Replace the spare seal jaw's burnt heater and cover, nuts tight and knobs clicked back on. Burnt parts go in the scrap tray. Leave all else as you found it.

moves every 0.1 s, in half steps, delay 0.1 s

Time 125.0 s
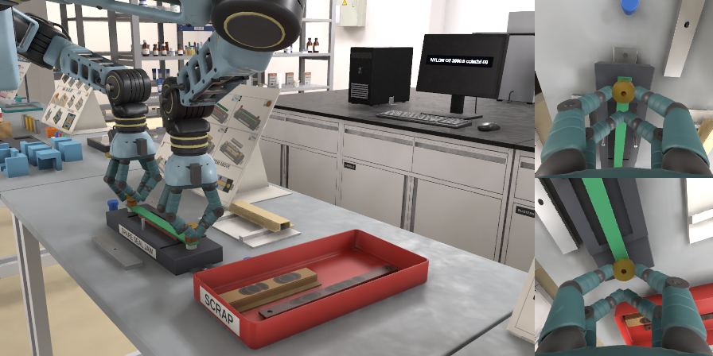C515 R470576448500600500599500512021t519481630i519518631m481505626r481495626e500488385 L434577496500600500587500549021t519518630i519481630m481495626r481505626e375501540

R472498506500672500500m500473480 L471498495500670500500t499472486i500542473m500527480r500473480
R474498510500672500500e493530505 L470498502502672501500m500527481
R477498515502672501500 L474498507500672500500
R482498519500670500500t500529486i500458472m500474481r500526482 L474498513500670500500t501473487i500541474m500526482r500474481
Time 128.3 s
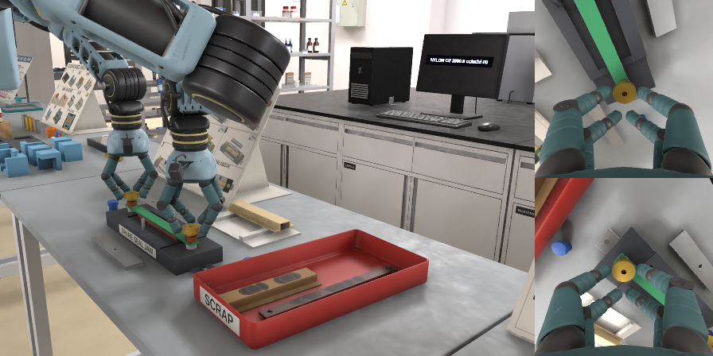C515 R470577457500600500400500502031t518476630i519524631m481511627r481489627e494507386 L430576504500600500407500464032t518524630i519476631m481489627r481511627e378482544

R477498484500330500500t500499501m500509503r500491503 L482500478500328500500m500490503r500510503
R481498479500328500500 L489498476500328500500m500493502r500507502
R485498477500328500500m500503501r500497501 L494498472500328500500
R490500474500328500500m500502500r500498500 L500500472500328500500t500500501
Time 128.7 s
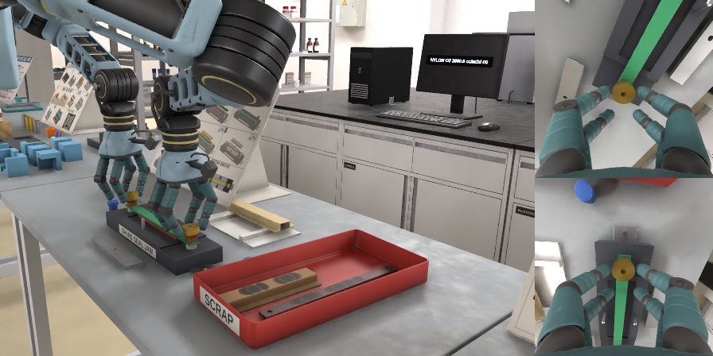C515 R466576455500600500444500417032t518476631i519524631m481523631r481477631e497501387 L427576500500600500480500402032t519524630i519476631m481477630r481523630e374488544

R494500472500330500500 L506500474500328500500e505534491
R501500473500330500500r500499500 L512500476501330498500m500499501
R507498472500330500500e512458494 L515500479501330498500
R515498476500328500500 L519500482501328498500
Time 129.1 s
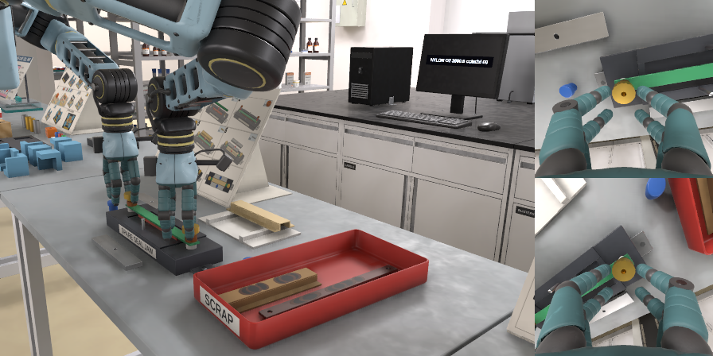C515 R465576451500600500519500402032t518476631i519524631m481524631r481476631e498497386 L428577497500600500556500417032t519524631i519476631m481476631r481524631e374492543

R518498478500328500500 L523498488501328498500
R520498485500328500500 L525498495500328500500
R523500490500328500500 L526500500500328500500e504532488
R525500497500328500500 L523500506500328500500e502530488
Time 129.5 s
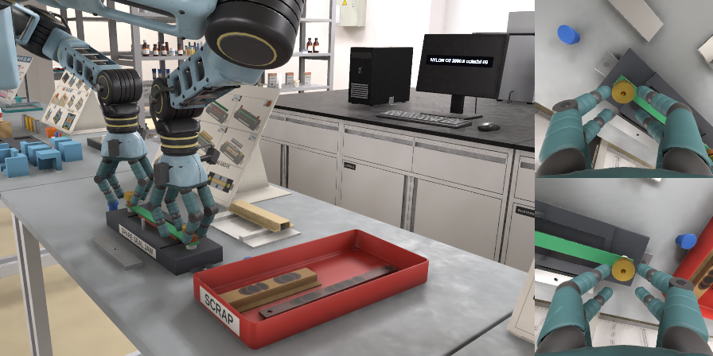C515 R468576448500600500589500454032t518476631i519524631m481524631r481476631e500491385 L431576495500600500600500491032t519524631i519476631m481475631r481524631e375498541

R524500502500328500500 L521500512500328500500e498526490
R524498509500328500500 L517500517501328498500
R521498512498330499500 L514500521501330498500
R519498518500330500500 L507500523501330498500
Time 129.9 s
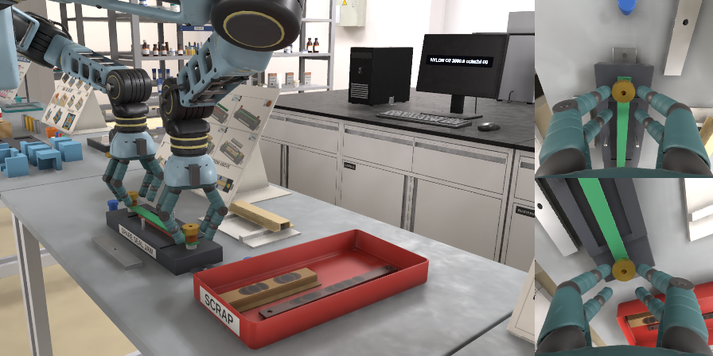C515 R472577448499600500586500551032t518476631i519524631m481524631r481476631e501486387 L435577497500600500560500580032t519524631i519476631m481475631r481524631e374503539

R514498521500330500500e501472537 L501500524500330500500
R508498525500328500500e500472541 L495500525500328500500
R503498525501336498500e499472543 L491500524500336500500
R499498517500378500500e498486532 L491500518500378500500
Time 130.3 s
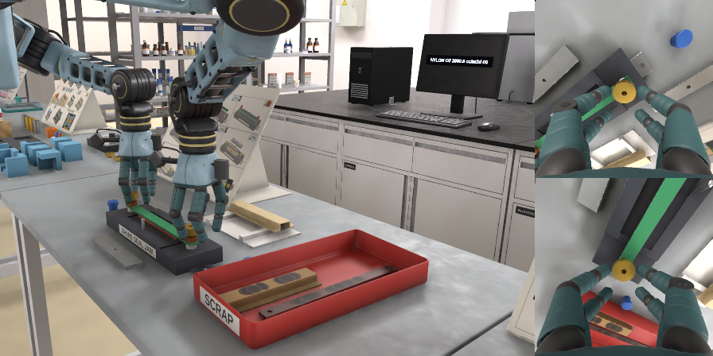C515 R474576451500600500526500597032t518476631i519524631m481524631r481476631e501483391 L436577500500600500487500599032t519524631i519476631m481475631r481524631e372506538

R497498510500426500500e499492517 L494498511
Re498498512 L497498503501468498500
hold
hold
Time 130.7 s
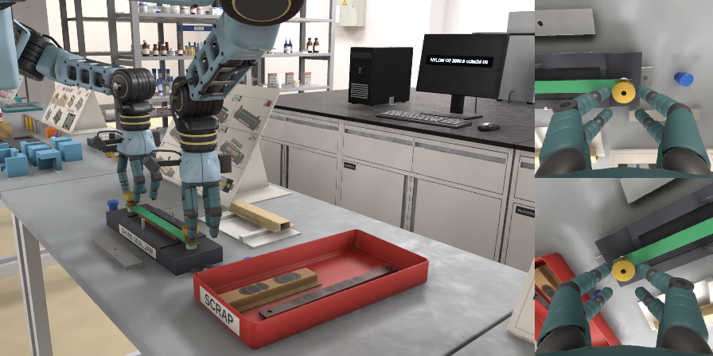C515 R474576454500600500473500596032t518476631i519524631m481524631r481476631e501480395 L435576503500600500438500579032t519524631i519476631m481475631r481524631e369508538

R500500497
hold
Rt500505500i500495500m500495500r500505500 Lt500494500i500504501m500506500r500496501
R498500499501502498500 L497500497500502500500
R500500497500504500500t500505500i500495500 L497500497500504500500t500494500i500504500r500496500
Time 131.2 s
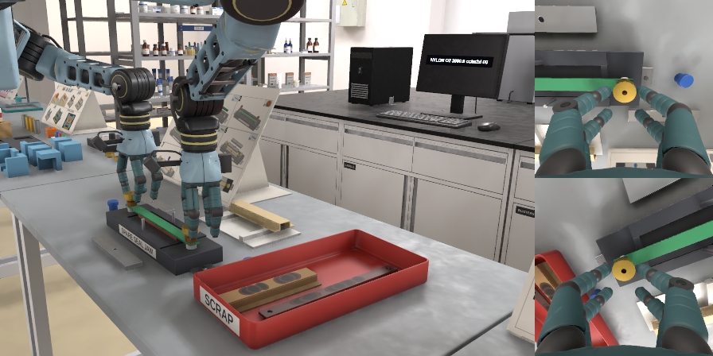C515 R474576454500600500472500596030t518477631i519523631m481524631r481476631e501480395 L435576503500600500438500578031t519523631i519476631m481476631r481523631e369508538

R500498497500506500500t500501500i500499500m500495500r500505500 L497498497500506500500t500500499i500506500m500504500r500495500
R501498496500514500500t500516494i500477491m500478491r500522491 L500498497500514500500t500490496i500514495m500513495r500486495
R500498490500554500500t500530484i500457473m500460474r500540474 L502498491500554500500t500479491i500530486m500528486r500471486
R499500482500602500500t500536477i500451461m500457464r500543464 L505498484500600500500t500470485i500540474m500537475r500463475e525482505
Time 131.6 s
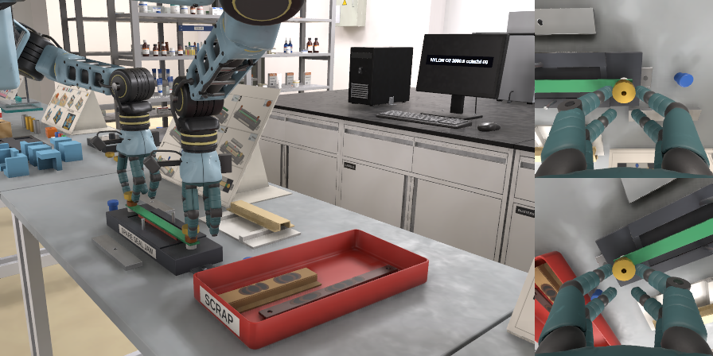C515 R474576453500600500476500597022t518481631i519520631m481509628r481491628e501481394 L435577502500600500441500581023t519520631i519480631m481487630r481513630e369508538

R496498476500640500500t500530483i500456469m500473479r500528479 L503498477500640500500t500472486i500539476m500527482r500473482
R492498475500660500500t501528486i500457473m500475483r500525483 L501498473500660500500t500474487i500537478m500522486r500479486
R486498476500668500500t501527487i500460475m500477485r500523485 L495498471500666500500t500475489i500535480m500520488r500481488
R481498479500670500500t501526488i500461477m500479487r500522486 L491498472502670501500t500476489i500534481m500519489r500482489
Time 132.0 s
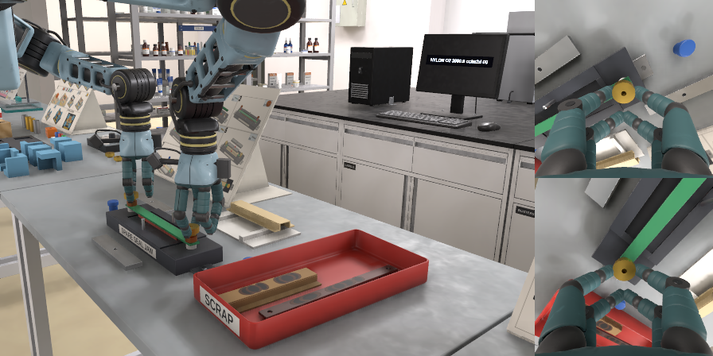C515 R474577451500600500533500594021t518482630i519519631m481505625r481495625e501483390 L436577500500600500495500600021t519518630i519481631m481495626r481505626e372506539

R477498484500672500500t500525489i500463479m500480488r500520488e496524479 L485498475502670501500t500477490i500533482m500518489r500483490e521472506
R475498490500672500500t500523490i500464481m500482489r500519489 L479498478502672501500i500532483m500517490e517468508
R474498494500672500500t500522490i500466482m500483490r500517490 L474498484499670502500t500478491i500531484m500516491r500484491e510466510
R473500499500672500500t500521491i500468484m500485491r500515491 L472498490499670502500t499479492r500485492e506464512
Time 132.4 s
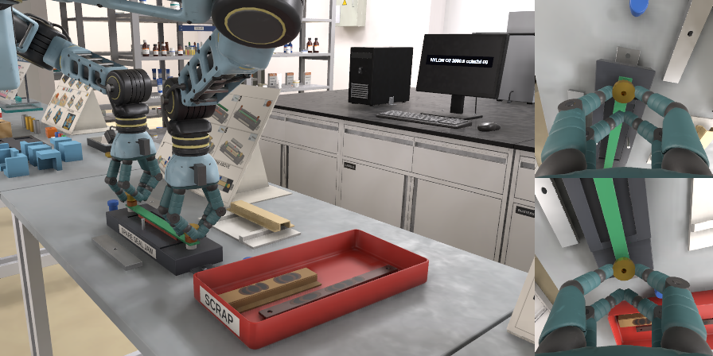C515 R471577448500600500594500534021t519482631i519519631m481505626r481495626e500487386 L435577496500600500574500567021t519518630i519481631m481495626r481505626e375502540

R474500507500672500500t500520492i500470486m500487493r500514493 L470498496499670502500i500530485m500515492
R476500511500672500500i500471486r500513493 L470498502500670500500t500480492i500529486m500514492r500486492
R479500516500672500500t500519493i500472487m500488494 L474498507500670500500i500528487m500513493r500487493
R484500520500672500500i500473487r500512494 L474498513500670500500t500482493i500526488m500511494r500489494
